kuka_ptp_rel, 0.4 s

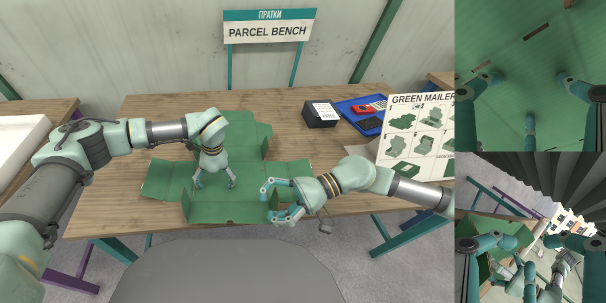R joints 52 61 -76 117 -64 54 86, 330 -99 105, -20 89 -40, -8 39 92, 43, tips 0 -29 133, 26 14 133, -26 14 133. L joints 75 18 -91 91 -135 101 42, 490 39 17, -1 -1 -100, 100 0 -1, 90, tips 0 53 146, 46 -26 146, -46 -26 146. Torso joints 356. Base. Head 0 48. Camera 100 -2 589, 67 0 -74, 0 -100 0

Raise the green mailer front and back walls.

R: PTP_REL {A1 1.72, A2 -0.23, A3 1.30, A4 -0.95, A5 0.52, A6 -1.91, A7 4.20}
R: GRIP(43.6)
L: PTP_REL {A1 -0.01, A2 -0.01, A3 0.01, A4 -0.06, A5 0.02, A6 -0.01, A7 -0.05}
L: GRIP(89.4)
L: SET_index({index_x -1.0, index_y 0.0, index_z 1.2})
